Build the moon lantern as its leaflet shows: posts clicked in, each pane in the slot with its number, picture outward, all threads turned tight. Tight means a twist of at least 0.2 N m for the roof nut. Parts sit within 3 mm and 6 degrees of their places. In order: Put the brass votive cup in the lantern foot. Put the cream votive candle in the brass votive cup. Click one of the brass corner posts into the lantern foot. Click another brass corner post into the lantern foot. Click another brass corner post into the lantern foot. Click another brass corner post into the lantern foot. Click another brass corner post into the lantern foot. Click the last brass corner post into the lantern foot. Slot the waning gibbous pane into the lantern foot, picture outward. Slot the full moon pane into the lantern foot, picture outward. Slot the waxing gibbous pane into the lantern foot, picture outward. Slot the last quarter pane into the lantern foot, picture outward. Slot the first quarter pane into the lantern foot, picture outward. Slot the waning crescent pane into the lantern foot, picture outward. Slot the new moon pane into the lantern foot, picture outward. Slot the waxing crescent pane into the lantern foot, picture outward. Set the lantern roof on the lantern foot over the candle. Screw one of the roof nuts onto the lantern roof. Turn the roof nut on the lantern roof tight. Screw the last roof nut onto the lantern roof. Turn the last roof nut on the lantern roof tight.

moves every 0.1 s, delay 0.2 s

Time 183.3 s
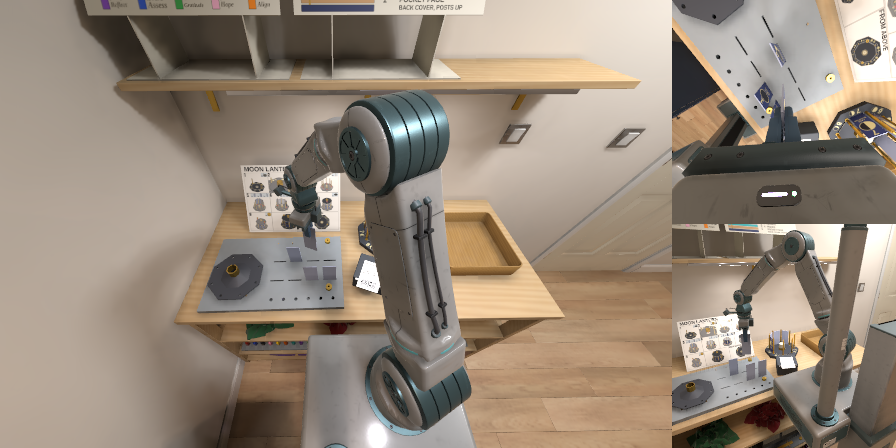C549 R481648370499600499547501588002e513534309 E499549

R563493528500522499500
R564492528500521499500
R564492528500521500500
R563493528500522500500
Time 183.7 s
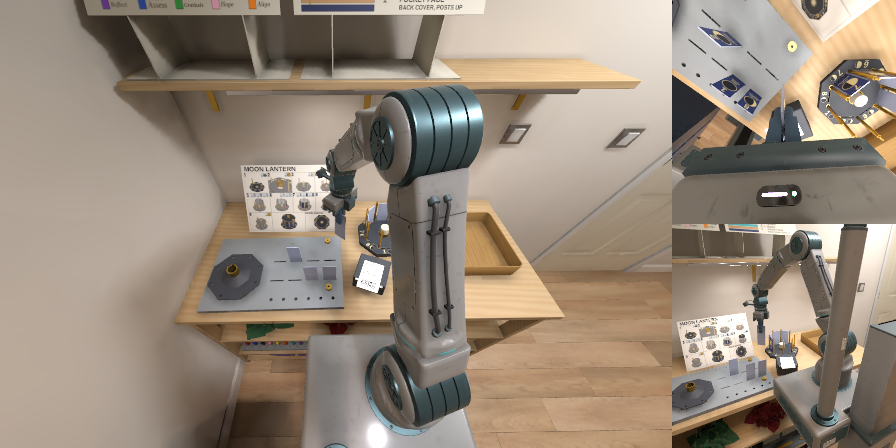C549 R507645381499600499572501569002e521534312 E499549

R563493528500522500500
R563492528500522499500e513509516
R563492527500522500500
R563492527501521500500
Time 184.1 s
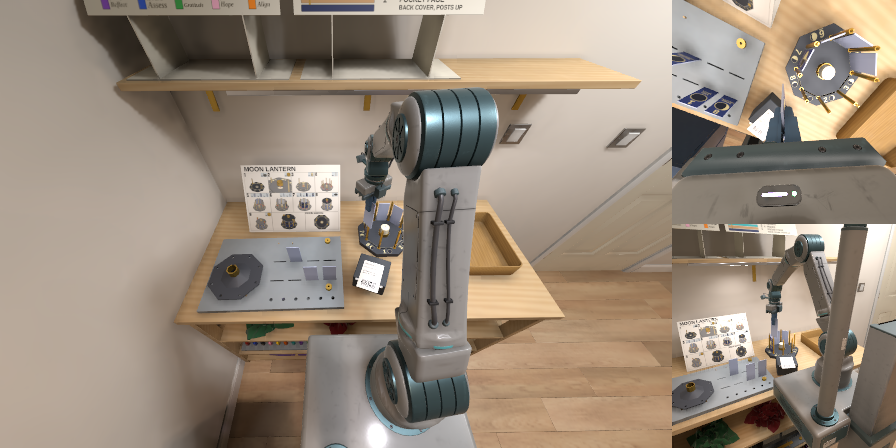C549 R533642392499600499590501544002e528537318 E499549

R563493527501521499500
R559496526500520499500
R552501524500518500500
R541510518500514500500
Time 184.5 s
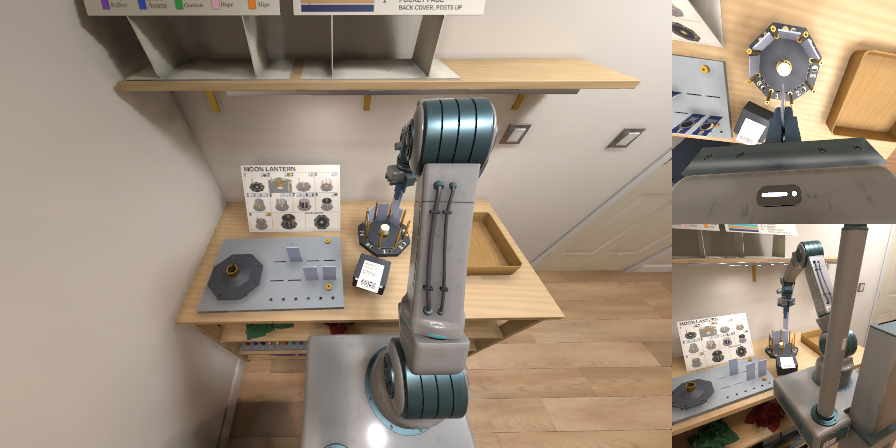C549 R558640402499600499599501515002e536543326 E499549

R529518512500510500500
R515519507501506499500
R506516504
R501509501
